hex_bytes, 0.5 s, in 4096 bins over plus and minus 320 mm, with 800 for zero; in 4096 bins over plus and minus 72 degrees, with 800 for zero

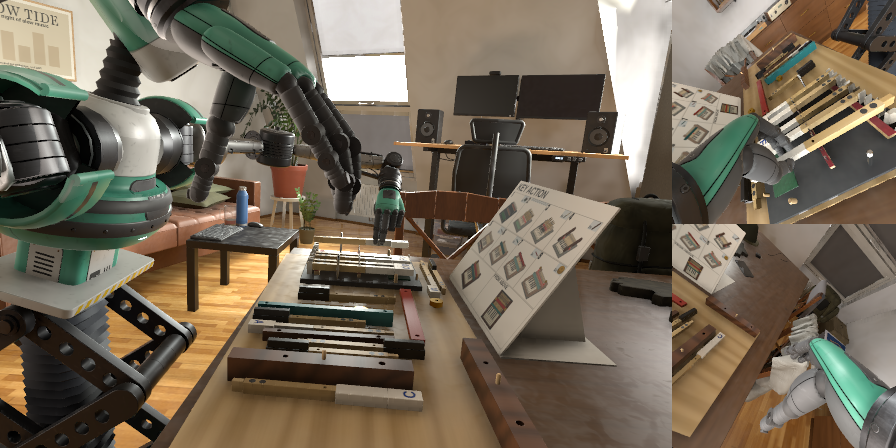R -50 48 354, 1 100 0, 100 -1 -6, 96, tips 15 -12 123, 21 106 124, 4 106 125, -13 107 122, -28 104 102. L 129 266 1147, -6 100 -4, 5 4 100, 7, tips 15 -36 124, 23 -58 126, 6 -58 125, -10 -43 56, -22 -42 50. Base. Camera 352, 1 20 98, 100 -5 0

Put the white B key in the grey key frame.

8008008008008008000008008008008008008008008008008008008008008008007FE80584F80C807802FFF800800800800800800800800800800800800800800800800800800
